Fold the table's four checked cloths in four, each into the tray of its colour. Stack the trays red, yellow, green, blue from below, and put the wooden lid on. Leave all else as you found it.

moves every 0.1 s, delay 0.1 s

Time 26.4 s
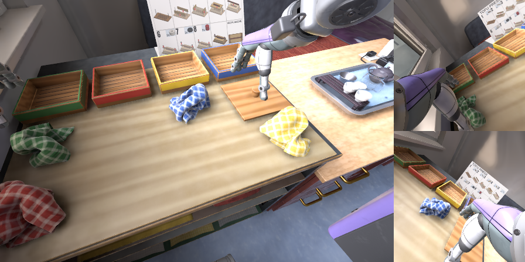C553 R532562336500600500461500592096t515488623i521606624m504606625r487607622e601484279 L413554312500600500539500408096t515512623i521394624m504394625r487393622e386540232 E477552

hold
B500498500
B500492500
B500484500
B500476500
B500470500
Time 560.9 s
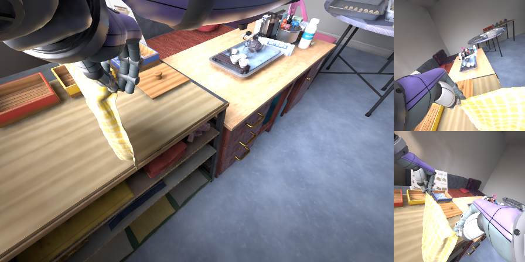C550 R467539305477595520517483597000t511545623i522547624m502553627r487547621e545495293 L432539337524597507457517411000t510451623i522452625m501447627r488454622e390551266 E500550

R484501489e476518504 L487500499500504501500
R493501493500501500500e487513503 L492500500
Re495505501
L499500501
R501500500t510537477
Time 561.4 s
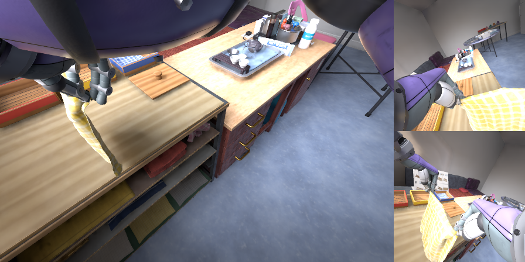C550 R459539301478595521519483597000t511546623i522548625m502553627r487547621e534501295 L426539337524597506451517414000t510451623i522452625m501447627r488454622e389550265 E500550

hold
hold
hold
hold
hold
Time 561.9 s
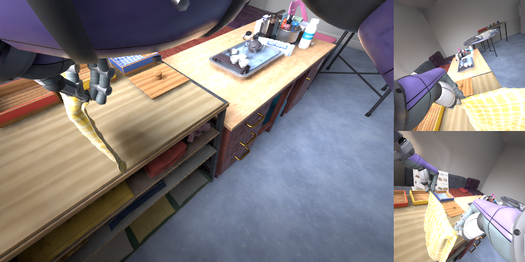C550 R459539301478595521520483597000t511546623i522548625m502553627r487547621e534501295 L426539336524597506451517414000t510451623i522452625m501447627r488454622e389550265 E500550

hold
hold
hold
hold
hold
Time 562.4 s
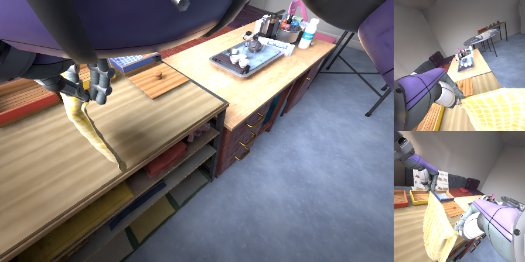C550 R459539301478595521520483597000t511547623i522548625m502553627r487547621e534501295 L426539336524597506451517414000t510451623i522452625m501447627r488454622e389550265 E500550

hold
hold
hold
hold
hold
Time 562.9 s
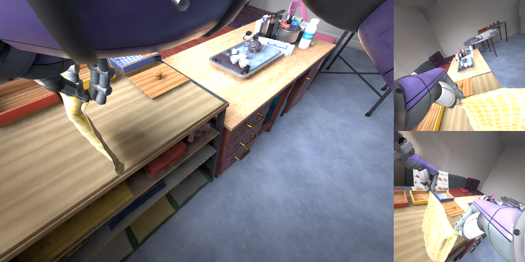C550 R459539301478595521520483597000t511547623i522548625m502553627r487547621e534501295 L426539336524597506451517414000t510451623i522452625m501447627r488454622e389550265 E500550

R502504500e502499500 L501505501501500501500
R503510502e504496499 L503510502502500502500
R504515505500501500500e505495499 L505516503502500504500
R506519507e507494499 L508519505503500505500
R508518508499501501500e510494499 L510519506502500505500
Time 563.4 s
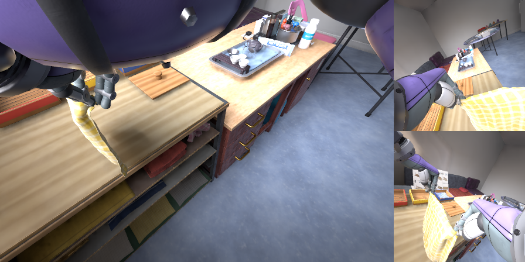C550 R460543302478595521520483596000t511546623i522548625m502553627r487547621e535500294 L427543337521597508451517415000t510451622i522452625m501447627r488454622e388552263 E500550

R510516510498500501500e512499501 L512517508501501504500
R512513512497499501500 L513514511498501503500
R514512514496499501500 L514511514497500503500
R516511515496499500500 L516511515497500503500
R517510515496499500500 L516510515497500502500
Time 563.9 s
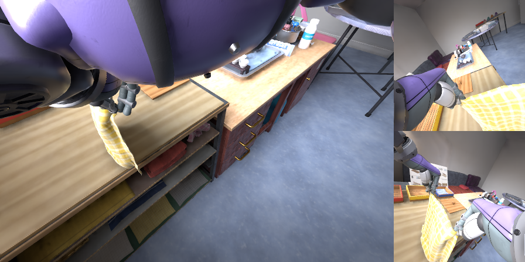C550 R465551307476596518521487597000t511547623i522548625m502553627r487547621e542501296 L433551342514599507449513415000t510451622i522452625m501447627r488454622e392555267 E500550

R516511515496499501500 L516510515497501502500
R515512515496499501500 L515511515497501502500
R515512514497499501500 L515512514498500502500
R514512513497499500500 L514513513498500501500
R514512513497499500500 L514513513498500502500
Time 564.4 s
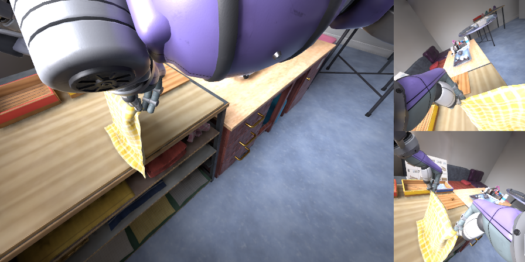C550 R472557314475596511519494598000t511547623i522548625m502553627r487547621e554507297 L441557349511599502448507415000t510451622i522452625m501447627r488454622e398555275 E500550

R514513514497500501500 L514513514498501502500
R514513514498500501500 L514512514498500502500
R514513513498499500500 L514512513498500501500
R514513513498499500500 L514513513498500501500
R514513513 L514513513
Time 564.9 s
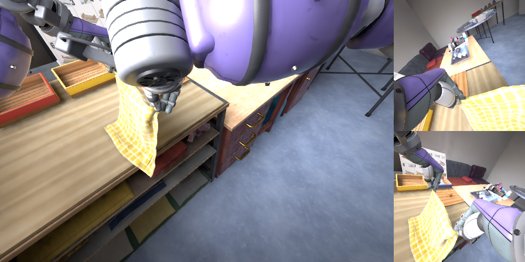C550 R480563321475597506518499598000t511547623i522548625m502553627r487547621e563512298 L448563356508600497448502415000t510451622i522452625m501447627r488454622e405556281 E500550

R514513513499500500500 L514512513m505517491
R514512513 L514512513
R514512513 L513513513
R514513513 L514514513
R514513512 L514513512
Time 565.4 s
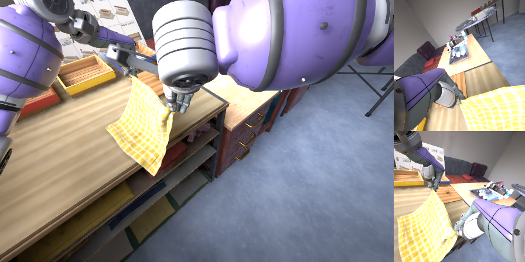C550 R487570328474597504517500599000t511547623i522548625m502553627r487547621e570517297 L455570362507600496448501415000t510451622i522452625m501446627r488454622e412557285 E500550

R513513512 L513512513500500500500
R514512513 L513512513
R514513513 L514513513
R514513513 L514513513
R513513513 L514513512
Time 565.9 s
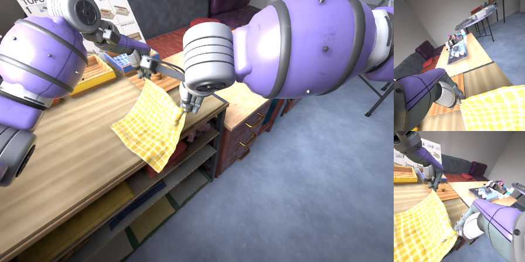C550 R494577334475597504517500599000t511547623i522548625m502553627r487547621e577522295 L462577369507600496448500415000t510451622i522452625m501446627r488454622e419558288 E500550

R511510510 L510510510
R508507507 L507507507
R504503504 L504503504
hold
hold
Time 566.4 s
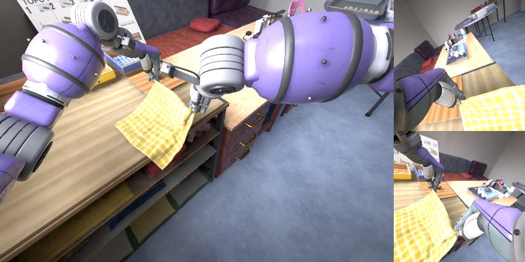C550 R499581339474597504517500598000t511547623i522548625m502553627r487547621e580525294 L467581373507600496448500415000t510451622i522452625m501446627r488454622e425558291 E500550

hold
hold
R497500497501501500500 L497501497500501500500
R495500495502502500500 L494500495501502499500
R491500492503502500500e490498504 L490500492502502498500
R489500491503503499500e487497505 L488500490503503498500
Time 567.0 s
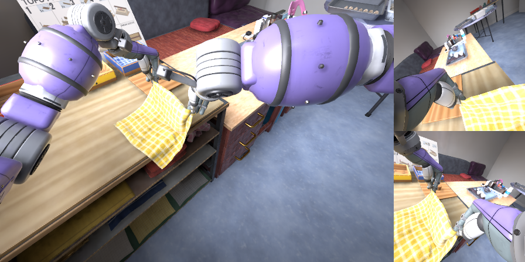C550 R498581338475597506519499598000t511547623i522548625m502553627r487547621e579525294 L466581372508600497447502415000t510451622i522452625m501446627r488454622e423559290 E500550

R488500489504504499500e484499506 L486501488503503498500
R488499489504504499500e486500505 L486499488503503498500
R488501489504503499500e486501505 L486501487502503498500
R488500490504503500500 L487499488503502498500
R489503489504503499500 L487503488503501498500
